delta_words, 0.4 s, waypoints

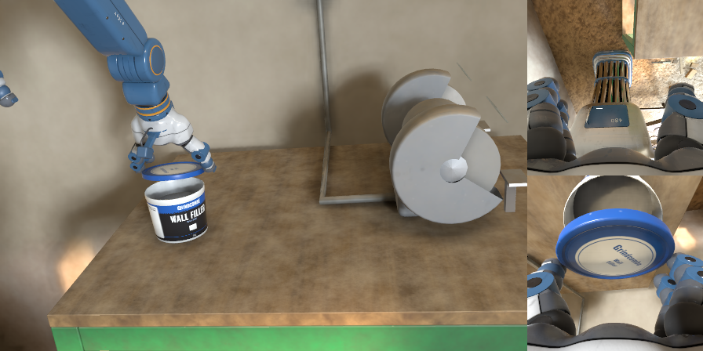R -202 336 997, 6 92 38, -95 -6 29, 107, tips 0 -67 116, 15 66 117, -15 60 119. L -451 143 805, 0 100 0, 99 0 -13, 115, tips 0 72 116, 15 -71 117, -15 -71 117. Camera 473, -4 36 93, 99 11 0

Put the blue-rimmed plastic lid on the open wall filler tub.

R left 1 down 21 near 6 tipnear 2 close 15t500505502i499492502m500501500 L right 0
